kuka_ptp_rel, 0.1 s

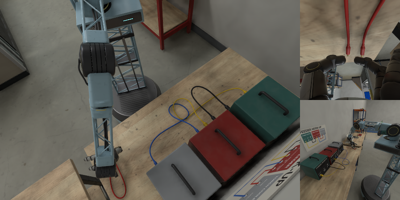R joints -2 84 -20 61 8 63 67, 736 -160 912, -45 -18 -87, 25 -97 7, 21, tips 0 -24 158, 30 123 158, 0 21 160, -30 125 157. Torso joints 835. Base. Camera 1019 142 1952, -47 1 -88, 22 97 -11

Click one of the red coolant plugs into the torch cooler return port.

PTP_REL {A1 0.01, A2 0.09, A3 0.01, A4 -0.11, A5 -0.01, A6 0.02, A7 0.03}
GRIP(21.1)
